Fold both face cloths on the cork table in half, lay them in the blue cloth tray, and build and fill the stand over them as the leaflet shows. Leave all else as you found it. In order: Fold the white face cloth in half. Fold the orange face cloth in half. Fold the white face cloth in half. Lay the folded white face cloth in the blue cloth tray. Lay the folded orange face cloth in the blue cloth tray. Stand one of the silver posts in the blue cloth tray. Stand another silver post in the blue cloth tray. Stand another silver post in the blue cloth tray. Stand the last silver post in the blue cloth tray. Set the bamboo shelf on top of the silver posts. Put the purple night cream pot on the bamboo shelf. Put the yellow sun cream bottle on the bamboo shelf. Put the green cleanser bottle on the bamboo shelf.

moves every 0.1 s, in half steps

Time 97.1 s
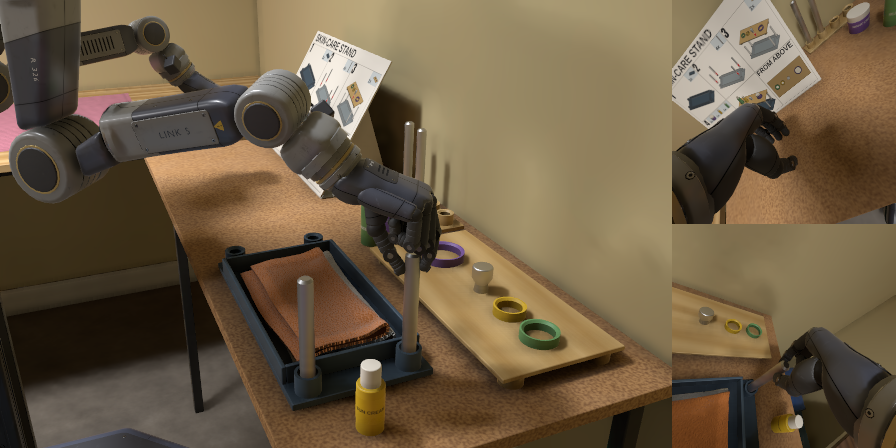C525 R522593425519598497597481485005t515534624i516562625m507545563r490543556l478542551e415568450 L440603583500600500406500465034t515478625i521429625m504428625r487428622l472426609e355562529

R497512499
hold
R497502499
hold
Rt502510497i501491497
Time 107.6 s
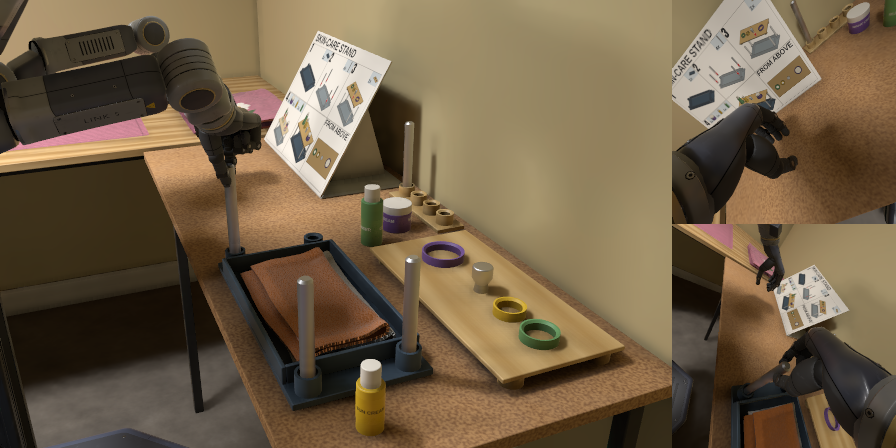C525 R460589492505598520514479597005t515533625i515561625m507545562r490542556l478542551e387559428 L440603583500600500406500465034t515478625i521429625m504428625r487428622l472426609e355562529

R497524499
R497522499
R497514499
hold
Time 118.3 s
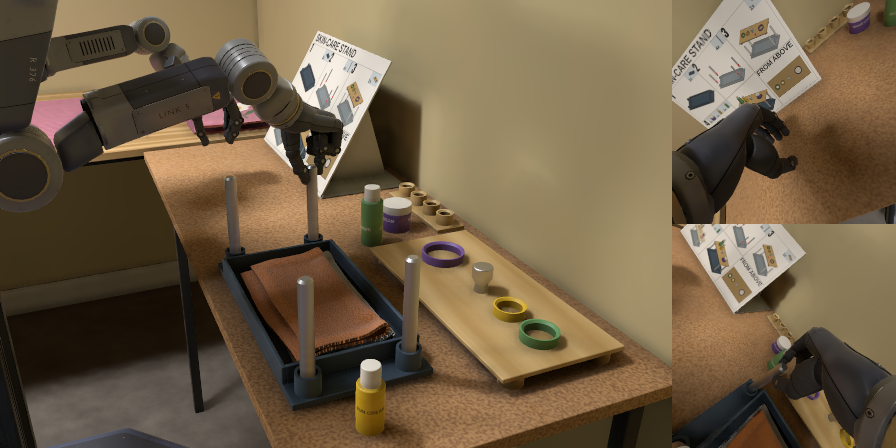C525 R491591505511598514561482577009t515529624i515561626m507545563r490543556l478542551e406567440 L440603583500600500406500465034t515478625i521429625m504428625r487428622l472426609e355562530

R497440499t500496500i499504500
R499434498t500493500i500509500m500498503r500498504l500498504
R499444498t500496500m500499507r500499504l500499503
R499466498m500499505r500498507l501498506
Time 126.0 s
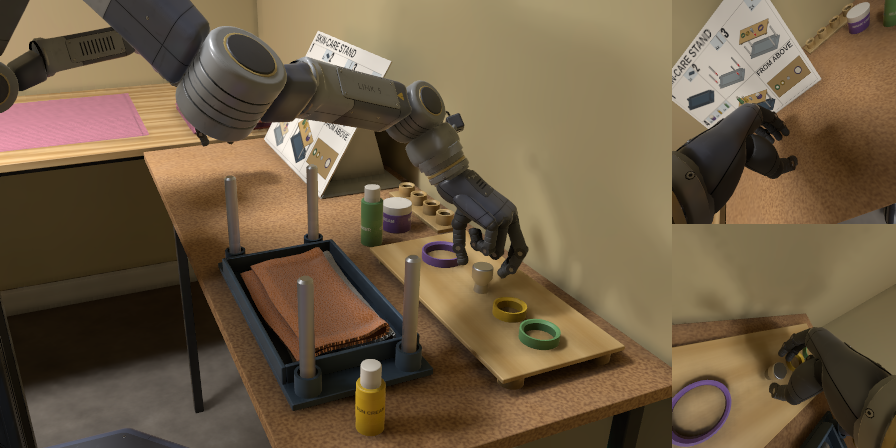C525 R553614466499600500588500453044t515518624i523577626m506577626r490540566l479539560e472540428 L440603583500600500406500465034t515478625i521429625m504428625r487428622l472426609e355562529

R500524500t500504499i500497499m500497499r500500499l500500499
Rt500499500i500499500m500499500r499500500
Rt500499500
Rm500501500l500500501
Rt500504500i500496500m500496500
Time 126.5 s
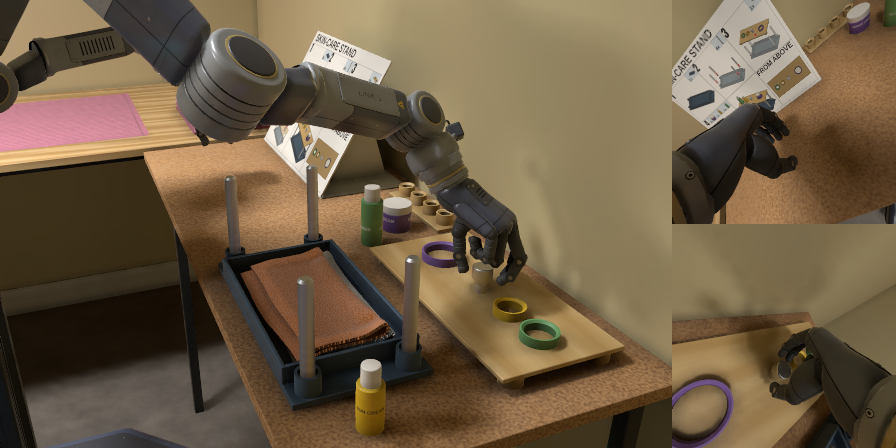C525 R553616466500600500588500453043t515518624i523576626m506576625r489540566l478539559e472541429 L440603583500600500406500465034t515478625i521429625m504428625r487428622l472426609e355562529

Rt500505500i500495500m500495500r501500500
Ri500495500m500495500
Rt500504500i500495500m500495500l501500500
Rt500504500i500495500m500495500
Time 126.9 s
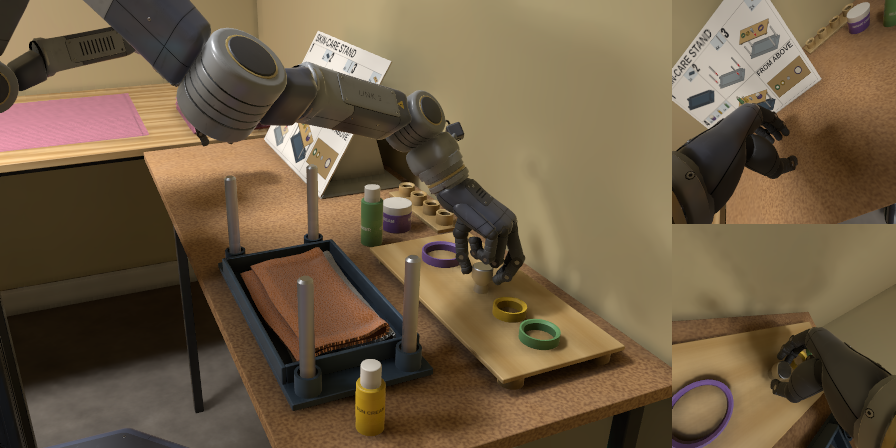C525 R553616466500600500588500453031t515523624i523569626m506570625r490540566l479539560e472541429 L440603583500600500406500465034t515478625i521429625m504428625r487428622l472426609e355562529

Rt500504500i500494500m500495500
Rt500504500i500494500m500495500
Rt500499500i500494500m500495500
Ri500494500m500499500
Rt500507499i500497499m500497499l500500499
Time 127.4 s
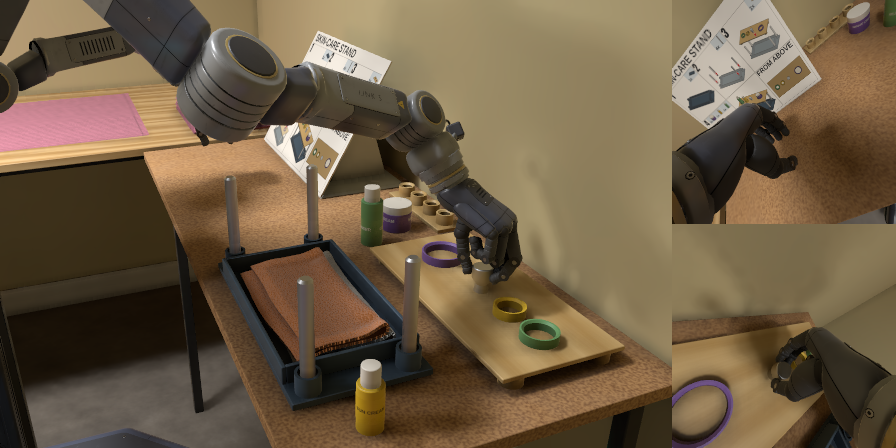C525 R553616466500600500588500453026t515523625i524563626m506565626r490540566l479539560e472541429 L440603583500600500406500465034t515478625i521429625m504428625r487428622l472426609e355562529

Rt501515497i499496498m500495498r500500497l500500497
Rm500495498
R497496499i499495498l501500497
R499484498t501513496i499493498m500493497r500500497l501501497
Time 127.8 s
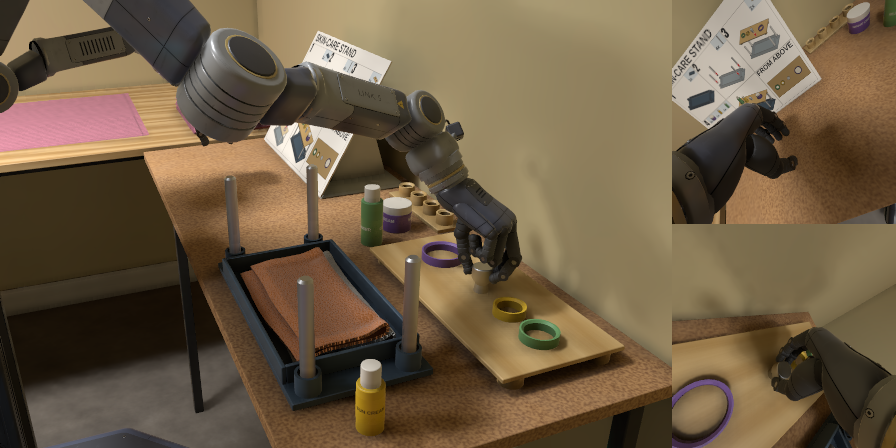C525 R553616466500600500588500453023t515526624i524564625m506565626r491540563l479539557e472541429 L440603583500600500406500465034t515478625i521429625m504428625r487428622l472426609e355562529

R497468499t501513497
R493448500501498497500t501515496i499492498m500492497r500500497l500500498
R483432499501490497500t501516496m499491497r499500497l500500498
R471422494500480500500t501518495i499491497m499490496l500500498e486486446
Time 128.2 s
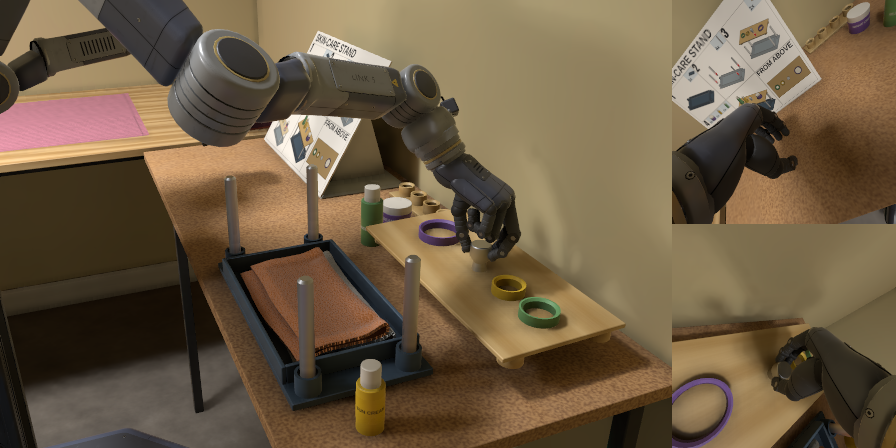C525 R551605466501600500590499457022t515527624i524563625m506565626r490540559l479540554e471540424 L440603583500600500406500465034t515478625i521429625m504428625r487428622l472426609e355562529

R458418493500470500500r500501497l500501498e479484435
R454424490500464500500r500501498l500501498e471486433
R453432489498462501500t501518495i498492498e469484437
R455434488498462501500e471480441
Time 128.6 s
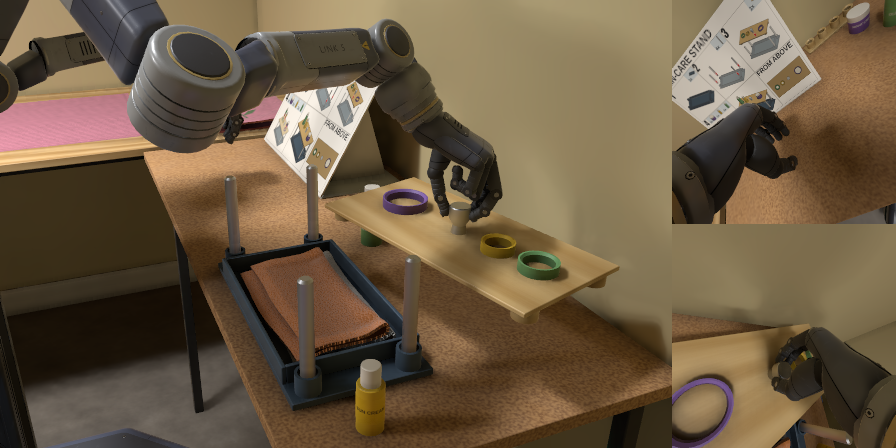C525 R542590463501600500598499482022t515527624i524562625m506565626r490541557l479541552e464537409 L440603583500600500406500465034t515478625i521429625m504428625r487428622l472426609e355562529

R456436489501462502500r500501499l500501499e470476443
R457440491501462502500e470472448
R460444492500462500500e474470453
R461454493500462500500r499501499e477470458
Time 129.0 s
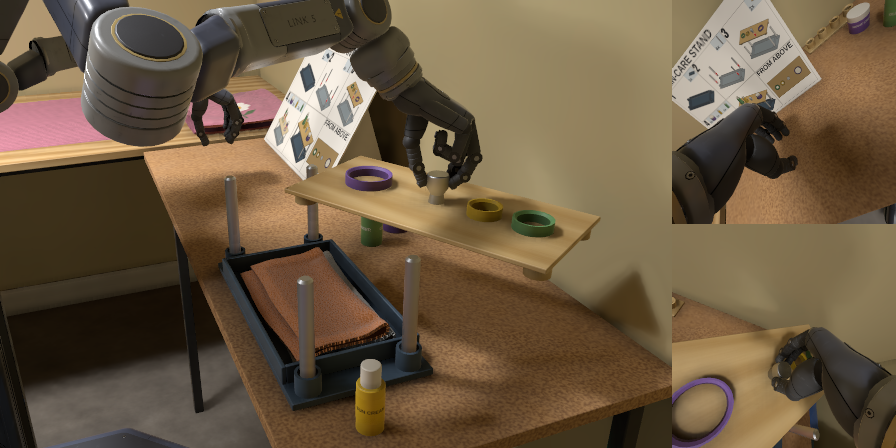C525 R533578461501600500599499511022t515527624i524562625m506565626r490542556l478542551e458532398 L440603583500600500406500465034t515478625i521429625m504428625r487428622l472426609e355562529

R465464496500464500500e477472462
R469472500500464500500e478476469
R471478502500462500500e482476474
R472482503500462500500e485474476
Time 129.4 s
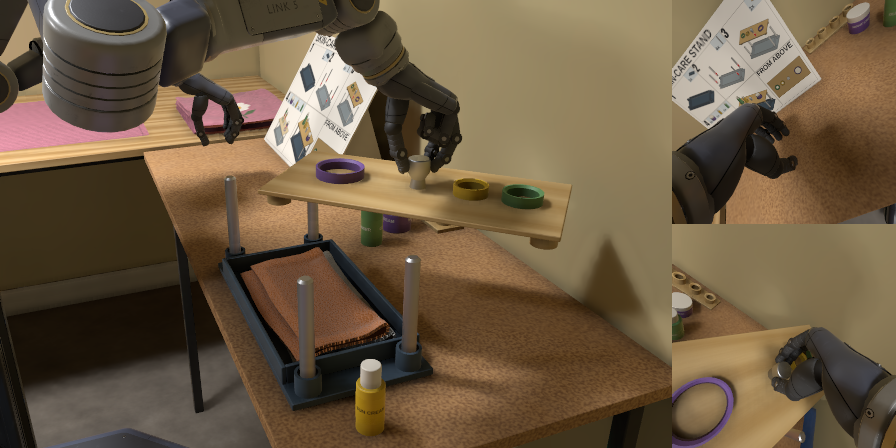C525 R527573461501600500593499538022t515527624i524562625m506565626r490542556l478542551e453526390 L440603583500600500406500465034t515478625i521429625m504428625r487428622l472426609e355562529

R473484502500464500500e487474480
R474486504500464500500e490478483
R473488505500462500500e491480485
R473490505500462500500e492480486
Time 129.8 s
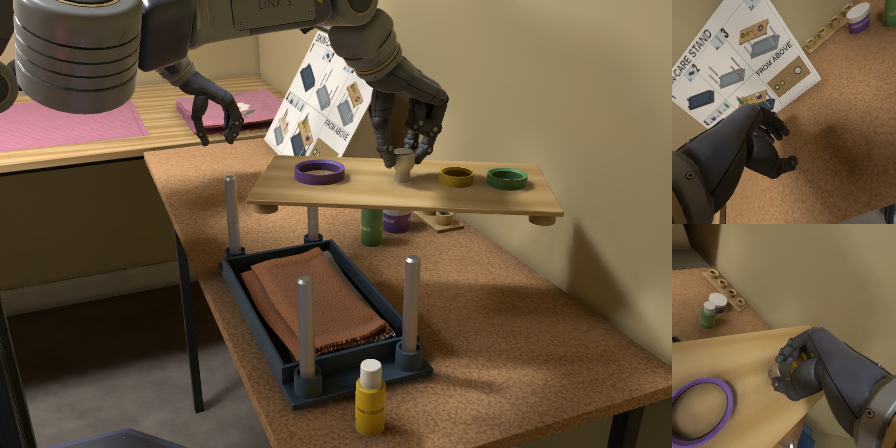C525 R521571461501600500578499562022t515527624i524562625m506565626r490542556l478542551e450522386 L440603583500600500406500465034t515478625i521429625m504428625r487428622l472426609e355562529

R474488504500462500500
R474488504500462500500
R474488504500462500500
R474488504500462500500
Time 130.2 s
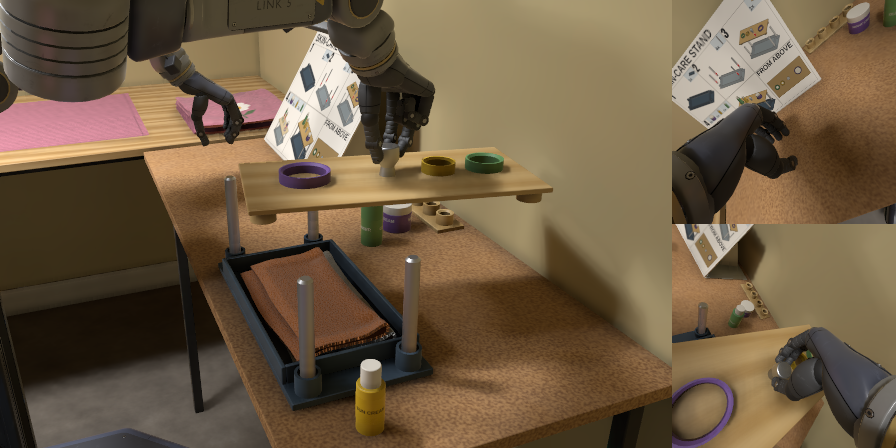C525 R516569462501600500558499582022t515527624i524562625m506565626r490542556l478542551e448519384 L440603583500600500406500465034t515478625i521429625m504428625r487428622l472426609e355562529

R474488504500464500500
R473490505500464500500
R473490505500462500500
R474488504500462500500e511494503
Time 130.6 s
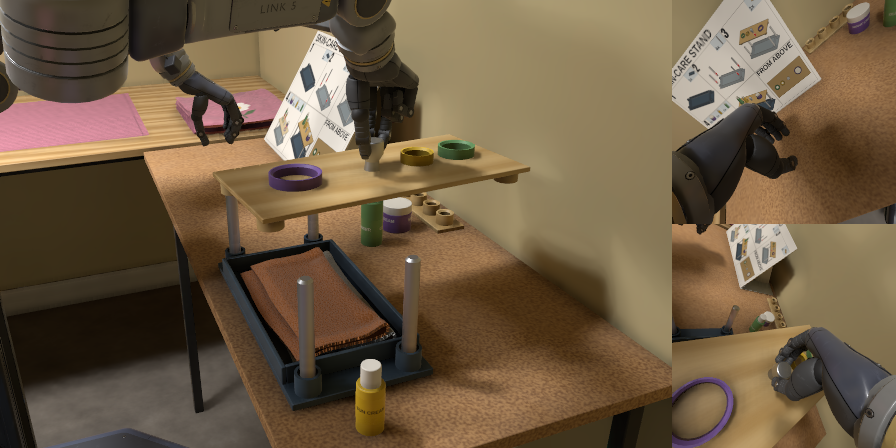C525 R511568463500600501533499594022t515527624i524562625m506565626r490542556l478542551e448519384 L440603583500600500406500465034t515478625i521429625m504428625r487428622l472426609e355562529

R476488503498462501500e514492503
R478490502498462501500e515494505
R479492501500462500500e513500506
R481492500500462500500e516498507
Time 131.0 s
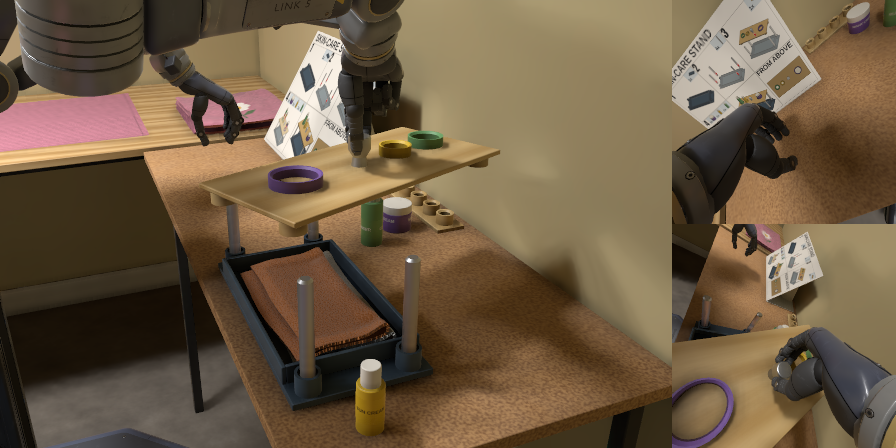C525 R507566463500600500508500600022t515527624i524562625m506565626r490542556l478542551e451518385 L440603583500600500406500465034t515478625i521429625m504428625r487428622l472426609e355562529

R481492500500464500500e519494507
R483492499499464498500e520492509
R485492498500462500500e520494509
R486492497500462500500e523492511
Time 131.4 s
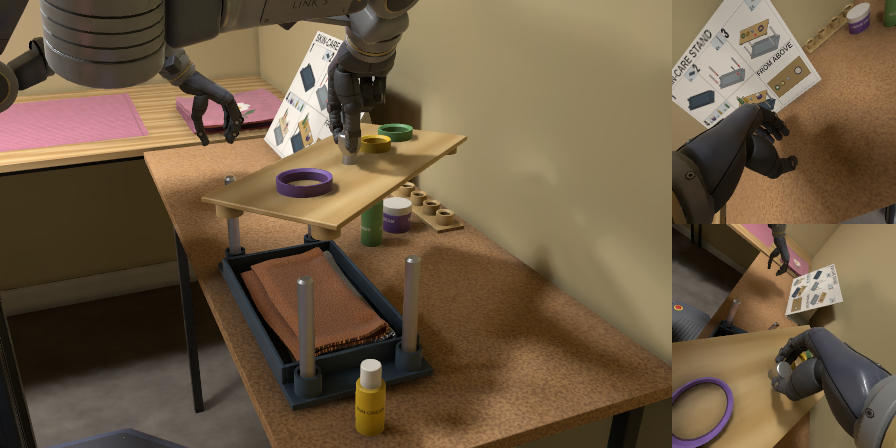C525 R504565462500600501477499597022t515527624i524562625m506565626r490542556l478542551e455517387 L440603583500600500406500465034t515478625i521429625m504428625r487428622l472426609e355562529

R487494498500464500500e523492511
R485496498500464500500e524492513
R484498496498462501500
R481498495497462499500
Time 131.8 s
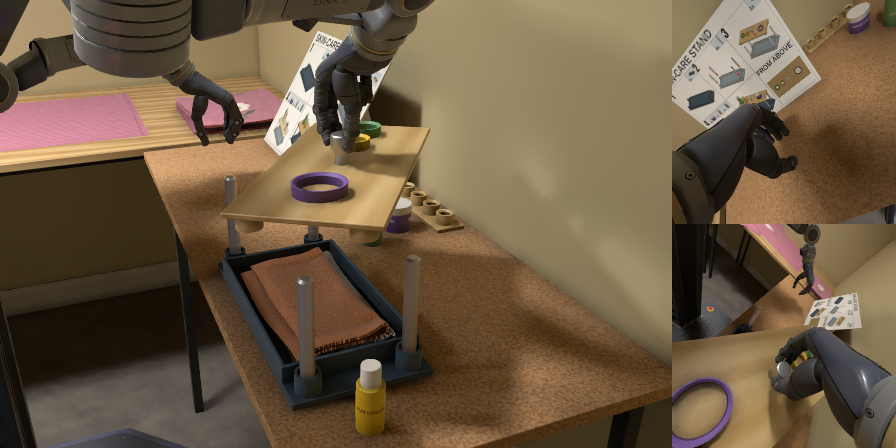C525 R501565461500600500450500587022t515527624i524562625m506565626r490542556l478542551e460516390 L440603583500600500406500465034t515478625i521429625m504428625r487428622l472426609e355562529

R479500496499464498500
R476504496500464500500
R475506494500462500500e516494511
R474506495500462500500e515492509
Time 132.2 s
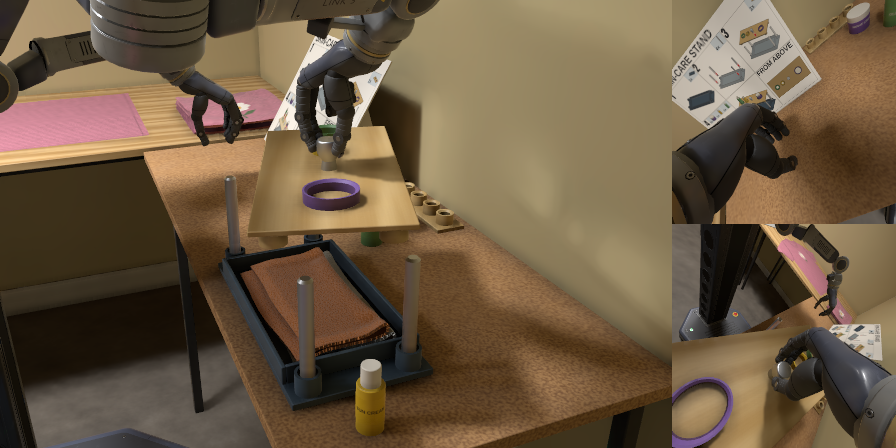C525 R497567460501600500428500569022t515527624i524562625m506565626r490542556l478542551e463515392 L440603583500600500406500465034t515478625i521429625m504428625r487428622l472426609e355562529

R474508495500464500500e512496509
R474510495500468500500e510500508
R476512496498472501500e509498506
R484516496498480501500
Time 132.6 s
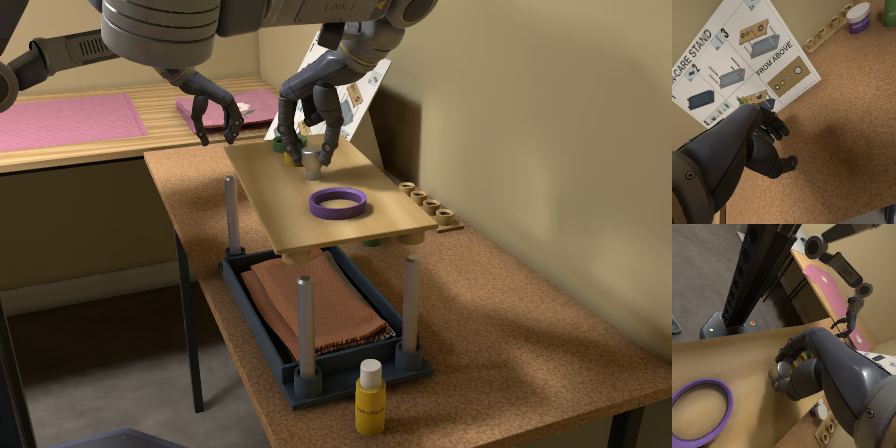C525 R492570459500600500415500553022t515527624i524562625m506565626r490542556l478542551e465515394 L440603583500600500406500465034t515478625i521429625m504428625r487428622l472426609e355562529

R489518497500488500500
R493512500
hold
hold
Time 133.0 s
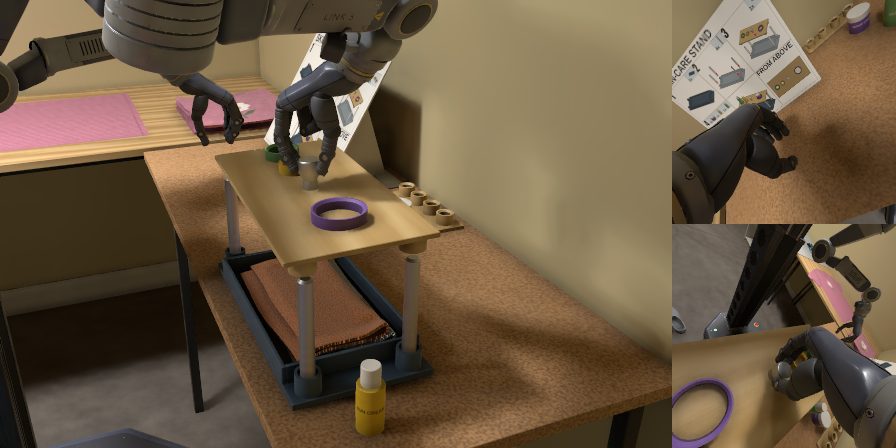C525 R491573459500600501412500548022t515527624i524562625m506565626r490542556l478542551e465516394 L440603583500600500406500465034t515478625i521429625m504428625r487428622l472426609e355562529

hold
hold
hold
R499496503
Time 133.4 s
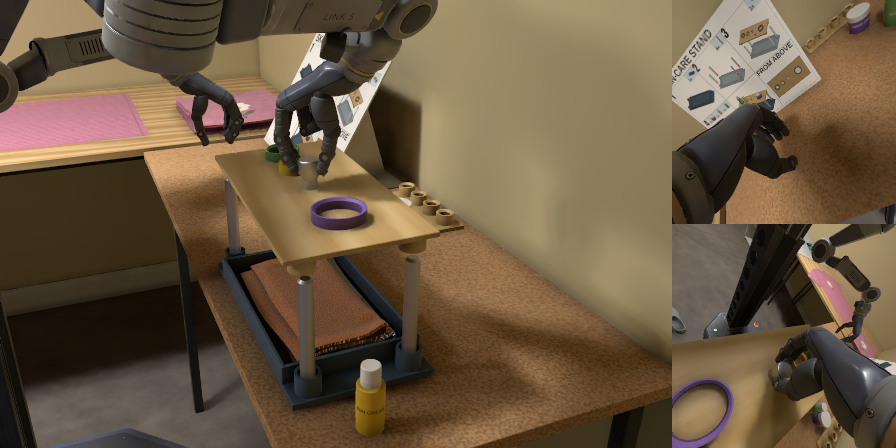C525 R491573459500600500412500548022t515527624i524562625m506565626r490542556l478542551e465516394 L440603583500600500406500465034t515478625i521429625m504428625r487428622l472426609e355562529

hold
hold
hold
R494498501499498498500
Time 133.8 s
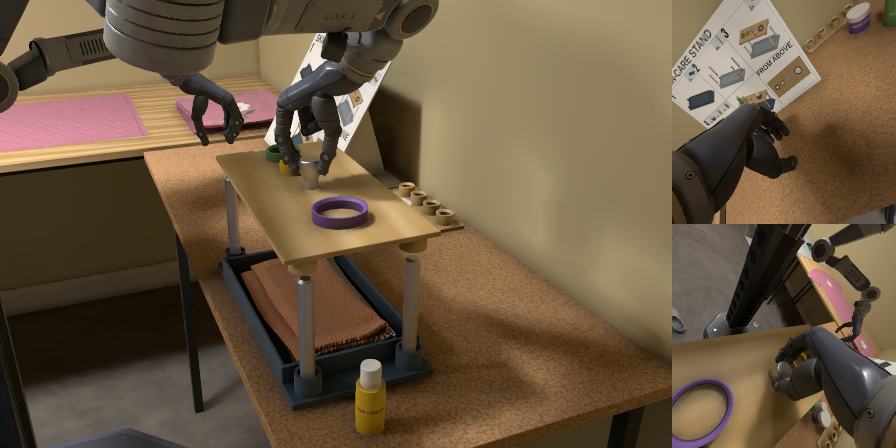C525 R491573459500600500412500548022t515527624i524562625m506565626r490542556l478542551e465516395 L440603583500600500406500465034t515478625i521429625m504428625r487428622l472426609e355562529

R492502502500494500500
R494504501500494500500
R496506500500496500500
R497508502
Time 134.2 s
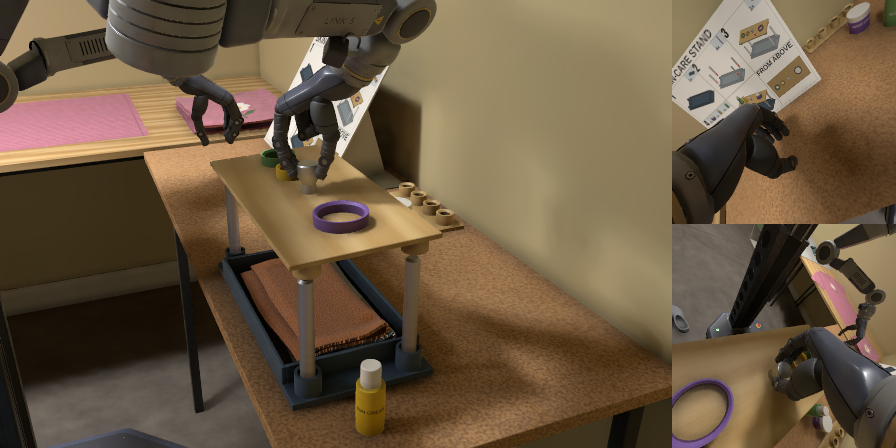C525 R491575459500600500411500545022t515527624i524562625m506565626r490542556l478542551e466517395 L440603583500600500406500465034t515478625i521429625m504428625r487428622l472426609e355562529

R497508502
R497508499
R497508499
R497508502
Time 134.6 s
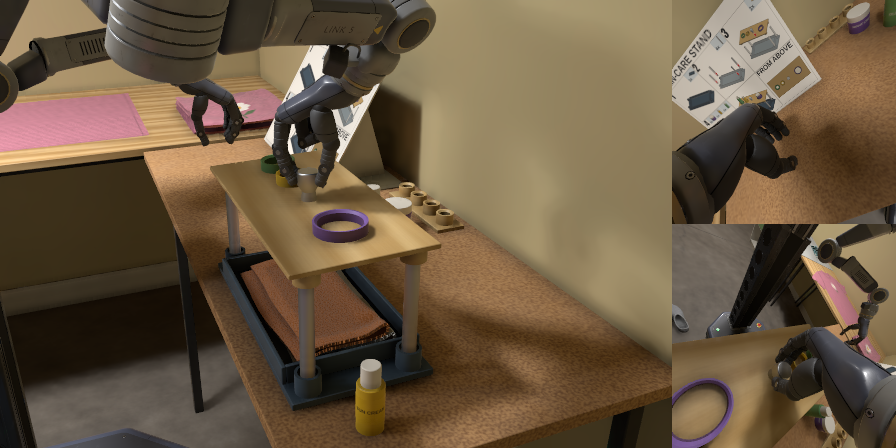C525 R491577459500600500411500545022t515527624i524562625m506565626r490542556l478542551e465518396 L440603583500600500406500465034t515478625i521429625m504428625r487428622l472426609e355562529

R497506502
R498506501
R498508501
R497506502
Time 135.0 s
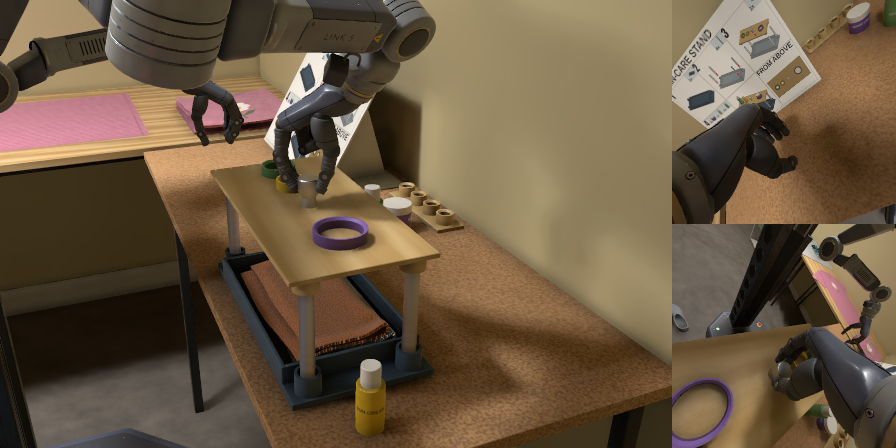C525 R491580459500600500411500545022t515527624i524562625m506564625r490542556l478542551e465519396 L440603583500600500406500465034t515478625i521429625m504428625r487428622l472426609e355562529

hold
R497500499
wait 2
Rt501509498i499496499m500495498
Rt499500500i500499500m500499500
R498498501t500498500i500502500m500502500
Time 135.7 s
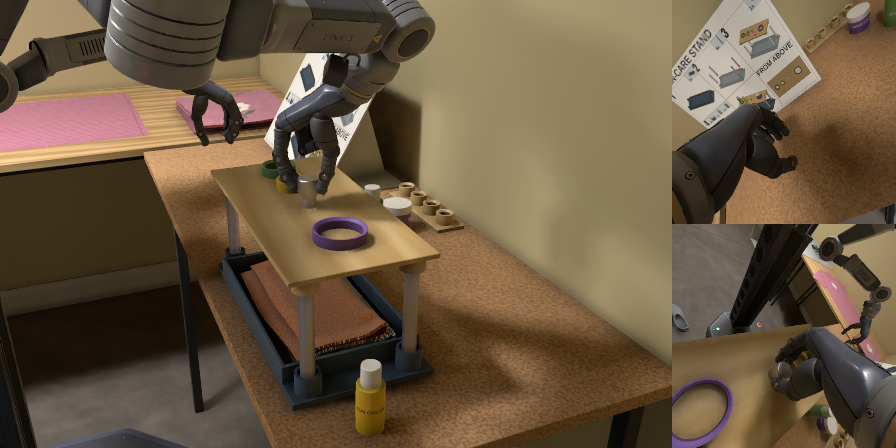C525 R491580459500600500411500545024t515525625i524562626m506565625r490542556l478542551e465520396 L440603583500600500406500465034t515478625i521429625m504428625r487428622l472426609e355562529

R498494501t500498500i500503500m500503500
R497486502t500497500i500504500m500504500
R497476502t500493500i500510500m500507500r500499502l500499501e502486496
R501462502500506500500t500486500i500517500m500515500r501497503l501497503e502478492
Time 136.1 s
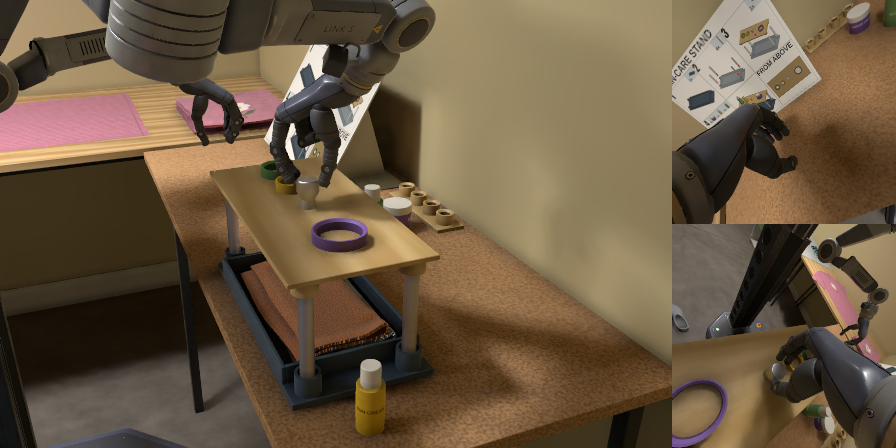C525 R491576459500600500411500545035t515520625i524569626m506571626r490542557l478541551e465518396 L440603583500600500406500465034t515478625i521429625m504428625r487428622l472426609e355562529

R505452501500514500500t500480500i500524500m500521500r500499506l500499504
R512462504500524500500t500480500i500523500m500522500r500499504l500499503
R516478507500532500500r500500503l500501504
R518490506500536500500t500494499r500500502l501499505
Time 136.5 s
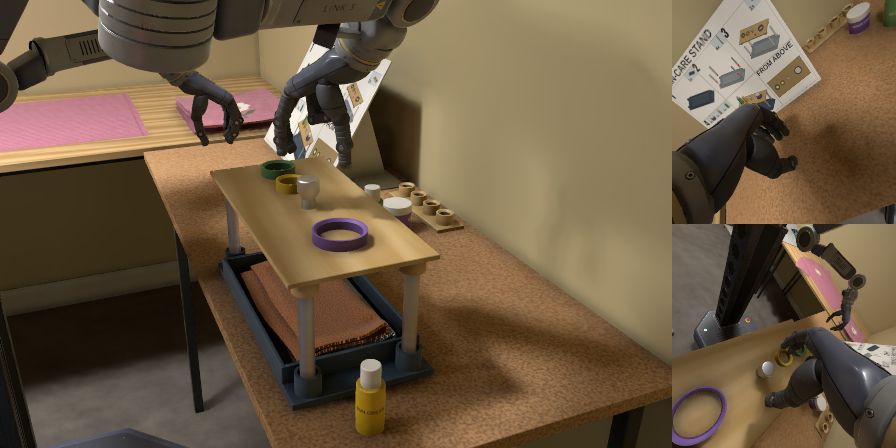C525 R494569460500600500421500562081t515499625i524595626m506594626r490540562l478540556e464516394 L440603583500600500406500465034t515478625i521429625m504428625r487428622l472426609e355562529

R518494506500536500500m501502500r500500502e487502489
R518494506500536500500r500500502e487502489
R518494506500536500500r500500502e487502489
R516496507500536500500r500500502e485506491
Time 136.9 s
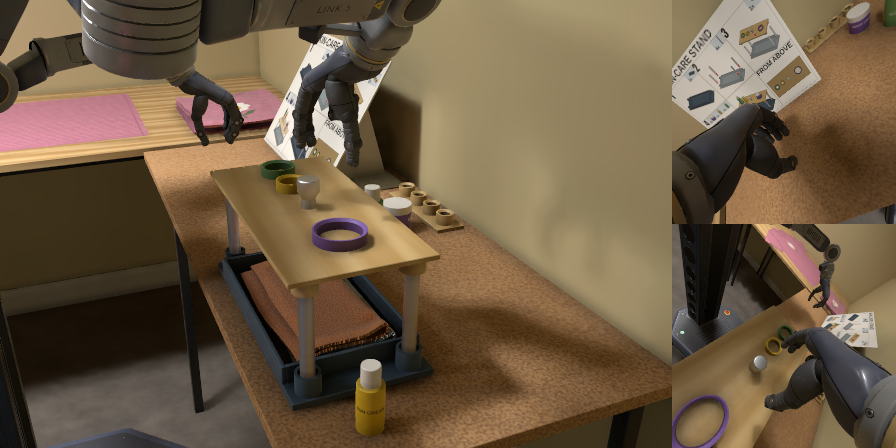C525 R498568461499600500439499579082t515498624i524595626m507595626r490540564l479539559e461516391 L440603583500600500406500465034t515478625i521429625m504428625r487428622l472426609e355562529

R516496507499534498500r500500502e485504491
R516496504499534498500e485504491
R515496505502536499500e482506490
R514496503502536499500e481504488
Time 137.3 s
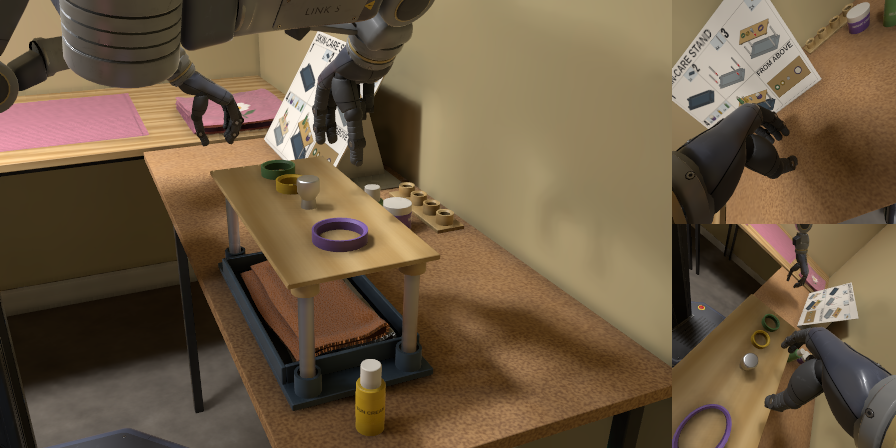C525 R502568462500600501465499594082t515498624i524595626m507595626r490540566l479539559e458518389 L440603583500600500406500465034t515478625i521429625m504428625r487428622l472426609e355562529

R513496502500534500500
R513498502500534500500
R512498504500536500500
R511498503499536498500
